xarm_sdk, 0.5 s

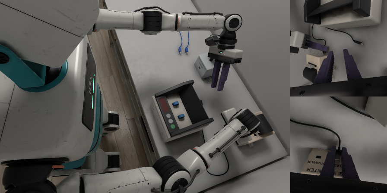R 678 -57 46, 29 8 -95, -25 97 0, 15. L 626 119 150, -2 -64 -77, -35 72 -60, 26. Base. Camera 241 -201 797, 9 40 -91, 99 -8 6
right.set_servo_cartesian([678.5, -56.8, 45.8, 179.9, 17.4, -165.3])
right.set_gripper_position(98)
left.set_servo_cartesian([626.5, 118.5, 150.4, -142.0, -13.6, -164.7])
left.set_gripper_position(171)
base.move(0.0, 0.0, 0.0)

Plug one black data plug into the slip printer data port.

right.set_servo_cartesian([694.8, -52.4, 45.7, 180.1, 18.9, -164.9])
right.set_gripper_position(0)
left.set_servo_cartesian([626.7, 118.6, 150.1, -142.0, -13.7, -164.8])
base.move(0.0, 0.1, 0.0)
